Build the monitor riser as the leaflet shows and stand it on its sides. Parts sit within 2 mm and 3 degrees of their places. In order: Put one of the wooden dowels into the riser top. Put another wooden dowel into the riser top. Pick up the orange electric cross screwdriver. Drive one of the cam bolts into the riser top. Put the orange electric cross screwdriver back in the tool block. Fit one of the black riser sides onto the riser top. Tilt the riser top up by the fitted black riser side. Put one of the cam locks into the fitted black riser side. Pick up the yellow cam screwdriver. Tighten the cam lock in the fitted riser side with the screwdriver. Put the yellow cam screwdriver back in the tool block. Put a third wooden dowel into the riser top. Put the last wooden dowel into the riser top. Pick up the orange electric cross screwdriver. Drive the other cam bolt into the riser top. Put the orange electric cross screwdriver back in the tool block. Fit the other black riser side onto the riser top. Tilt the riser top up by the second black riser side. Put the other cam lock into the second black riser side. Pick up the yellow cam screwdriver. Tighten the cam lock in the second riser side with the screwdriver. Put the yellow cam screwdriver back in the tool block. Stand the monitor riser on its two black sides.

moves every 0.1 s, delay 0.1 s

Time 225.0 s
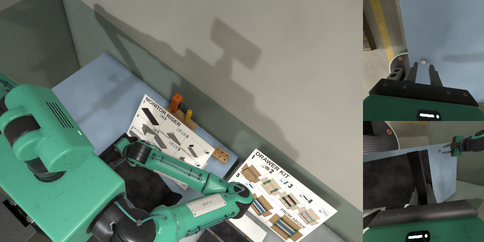C560 R472780365456582536437443553016e581736308 L389834408500600500579500561030e326713418

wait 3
R500498498501500501500
hold
hold
L500507498500504500500e505505504
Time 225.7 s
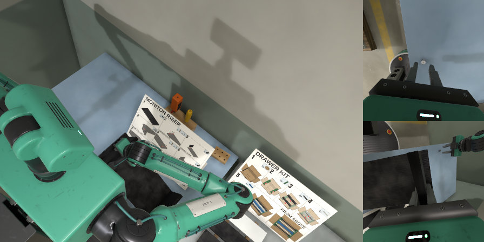C560 R472780365456582536437443553016e581737308 L389834408500600500579500561030e326713418

L501514498500509500500
L501515499500509500500
L500513498500507500500
L500510498500504500500
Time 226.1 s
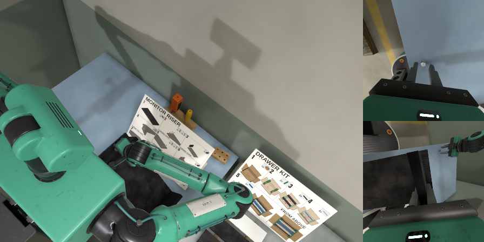C560 R472780365456582536437443553016e581736308 L389839407500600500584500554030e328716419

L500506498
L500503499
hold
hold
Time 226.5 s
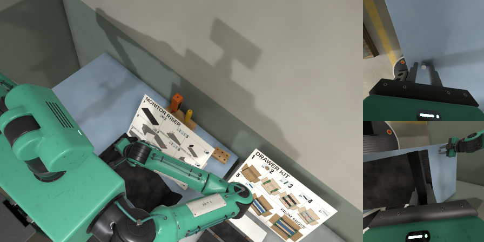C560 R472780365456582536437443553016e581736308 L389843407500600500586500551030e329719420

L500498498501500500470
hold
L500499499
hold
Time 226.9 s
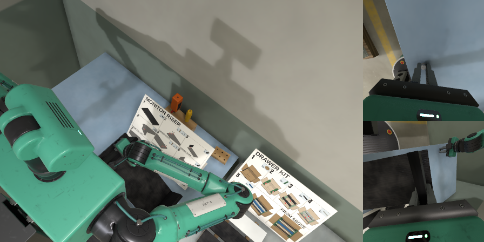C560 R472780365456582536437443553016e581736308 L389843407500600500586500551013e329719420

L500497499
L500482498
L501466498499500500500
R500498498501500502500 L507459496498499498500
